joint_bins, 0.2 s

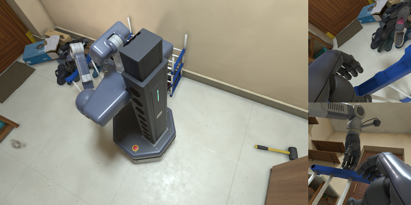R joints -32 22 76 56 99 -104 -113, 495 -104 500, 54 84 -3, 2 2 100, 50, tips 15 14 124, 21 79 125, 4 80 125, -12 80 122, -28 82 109. L joints -22 52 -13 84 -14 -107 35, 556 5 609, -1 -1 -100, -98 -19 1, 47, tips 15 -16 124, 21 -78 125, 4 -77 125, -12 -77 122, -27 -80 109. Torso joints 170. Base. Camera -450 320 1586, 33 -35 -88, -79 -62 -5

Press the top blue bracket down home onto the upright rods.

128 128 128 128 128 128 128 133 128 128 128 128 128 128 128 128 128 128 128 128 128 128 128 127 141 129 126 129 118 125 123 128 128 128 128 128 128 128 128 128 128 128 128 128 128 128 128 128 128 128
